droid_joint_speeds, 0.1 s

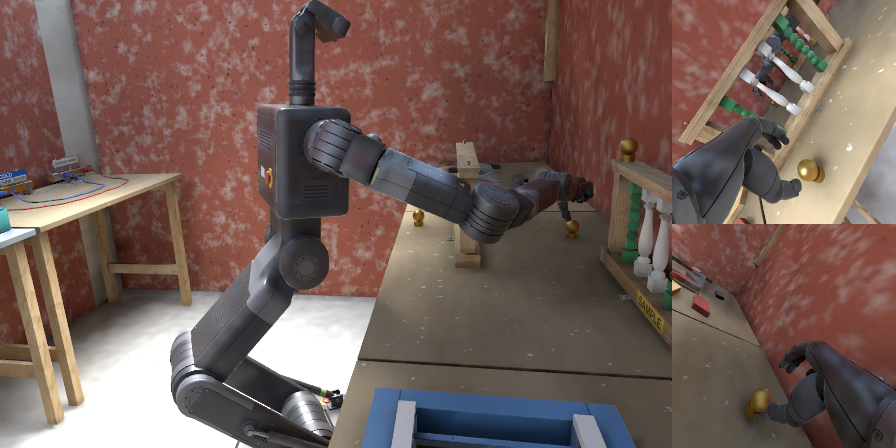R joints 64 30 -60 67 62 -20 -1, 726 -125 891, 49 29 -82, 71 41 57, 54, tips 15 12 124, 23 81 125, 7 82 125, -10 40 66, -21 39 60. L joints 47 76 -55 131 64 -35 -2, 413 201 894, 33 -9 -94, -53 81 -26, 54, tips 15 -12 124, 24 -81 125, 6 -82 125, -10 -40 66, -22 -39 59. Torso joints 253. Base. Camera -288 -1220 1267, 28 92 -27, 95 -31 -6

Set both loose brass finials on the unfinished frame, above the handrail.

[0.01, -0.14, -0.19, -0.34, 0.29, 0.27, -0.26, 0.44, 0.000, 0.000, 0.000, 0.000, 0.000, 0.000, 0.000, 0.000, 0.000, 0.000, 0.000, 0.000, 0.000, 0.000, 0.000, -0.17, -0.13, -0.10, -0.16, -0.26, 0.16, 0.01, 0.43, 0.000, 0.000, 0.000, 0.000, 0.000, 0.000, 0.000, 0.000, 0.000, 0.000, 0.000, 0.000, 0.000, 0.000, 0.000, -0.005, 0.000, 0.000, 0.00]
